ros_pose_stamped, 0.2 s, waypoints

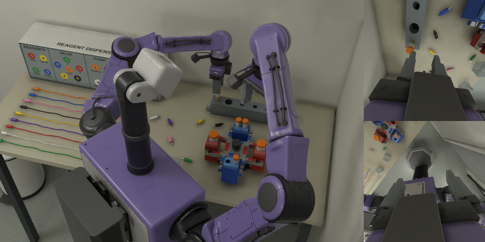R 333 -131 560, 0 0 -100, 0 -100 0, 94. L 602 313 170, -1 0 -100, -82 -57 1, 39. Base. Camera -333 -680 1414, 42 55 -72, 78 -63 -2
right_pose: {position: {x: 0.3334, y: -0.1305, z: 0.5600}, orientation: {x: -1.000, y: 0.000, z: 0.000, w: 0.000}}
right_gripper: {position: 0.0940}
left_pose: {position: {x: 0.6024, y: 0.3132, z: 0.1695}, orientation: {x: 0.887, y: -0.462, z: -0.003, w: 0.004}}
left_gripper: {position: 0.0385}
base: {forward: 0.0000, left: 0.0000, turn_left: 0.000}

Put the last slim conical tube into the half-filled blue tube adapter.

right_pose: {position: {x: 0.3333, y: -0.1308, z: 0.5600}, orientation: {x: -1.000, y: 0.000, z: 0.000, w: 0.000}}
left_pose: {position: {x: 0.6288, y: 0.3388, z: 0.1653}, orientation: {x: 0.887, y: -0.462, z: 0.000, w: -0.001}}
base: {forward: 0.0001, left: 0.0000, turn_left: 0.000}
